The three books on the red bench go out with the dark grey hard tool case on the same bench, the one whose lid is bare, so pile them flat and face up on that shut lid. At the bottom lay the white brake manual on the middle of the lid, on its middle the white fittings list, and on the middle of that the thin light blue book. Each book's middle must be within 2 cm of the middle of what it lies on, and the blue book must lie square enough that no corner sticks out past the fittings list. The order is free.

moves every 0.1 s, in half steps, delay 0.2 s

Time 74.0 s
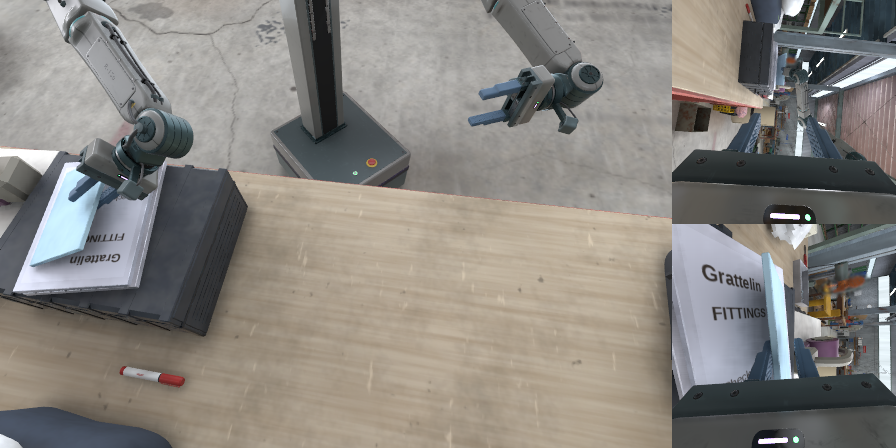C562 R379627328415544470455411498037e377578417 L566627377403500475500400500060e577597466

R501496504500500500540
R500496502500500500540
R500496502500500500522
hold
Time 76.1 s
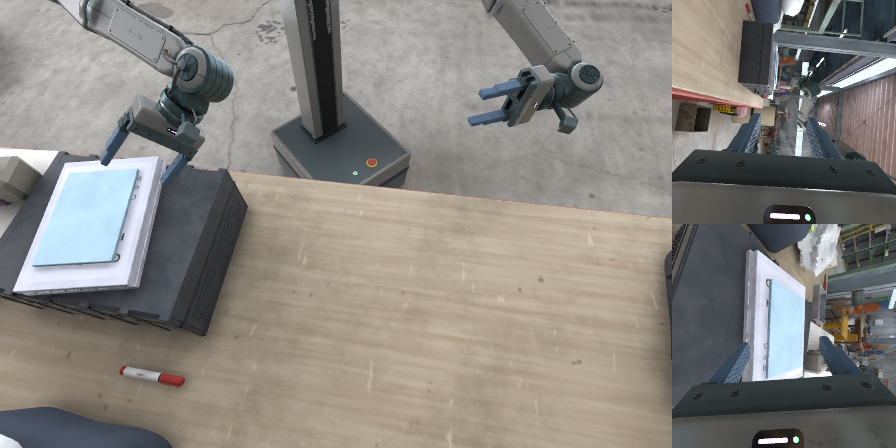C562 R409619339430554453446417484090e376579420 L566627377403500475500400500060e577597466

R594476528498464500500
R558484518498478500500
hold
hold
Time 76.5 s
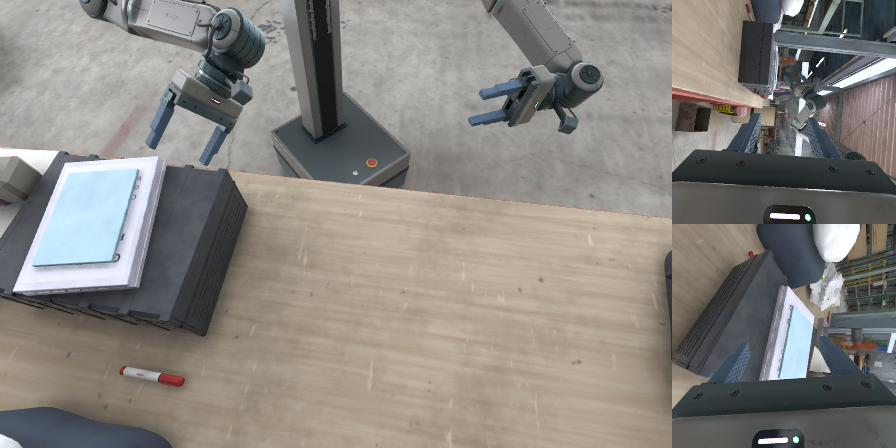C562 R428615344444554437452417471090e383592429 L566627377403500475500400500060e577597466

R504498503500498500500
R502498502
hold
hold
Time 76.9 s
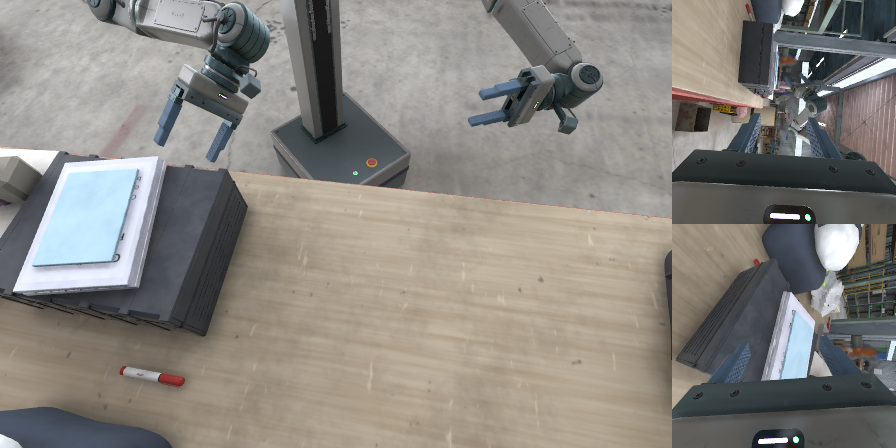C562 R430615344446554435453417470090e386595432 L566627377403500475500400500060e577597466

hold
hold
hold
hold
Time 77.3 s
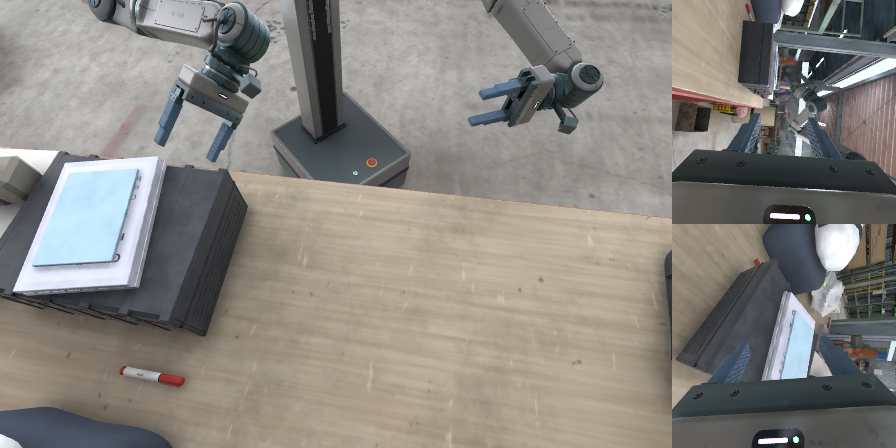C562 R430615345447554435453417470090e386595432 L566627377403500475500400500060e577597466

hold
hold
hold
hold
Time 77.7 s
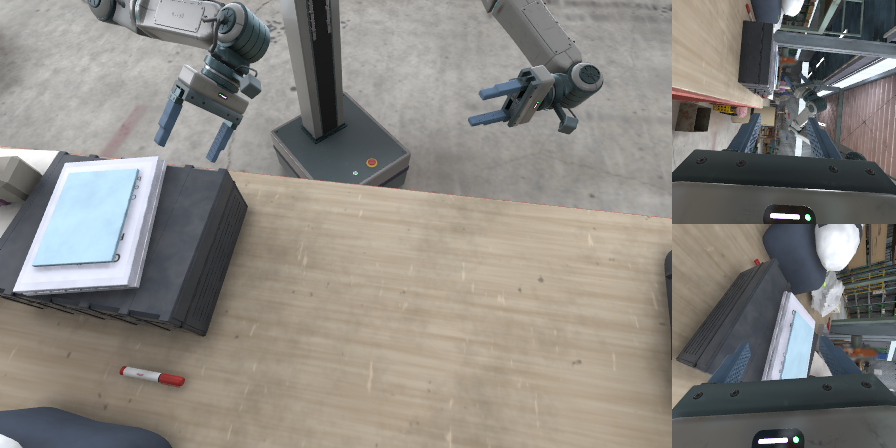C562 R430615344447554435453417470090e386595432 L566627377403500475500400500060e577597466

done
